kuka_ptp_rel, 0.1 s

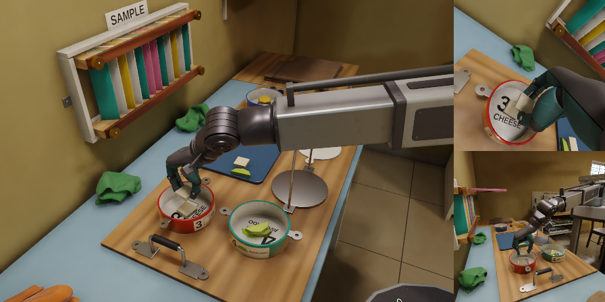R joints 2 81 168 -25 -51 44, 788 -69 89, 0 0 -100, 82 -58 0, 32, tips 15 21 122, 24 68 123, 7 67 123, -8 29 67, -16 31 59. Torso joints 694. Base. Camera 629 539 640, 8 -81 -58, -100 -8 -2

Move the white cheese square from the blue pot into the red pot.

PTP_REL {A1 0.05, A2 -0.86, A3 2.6, A4 -0.28, A5 0.80, A6 0.43}
GRIP(16.8)
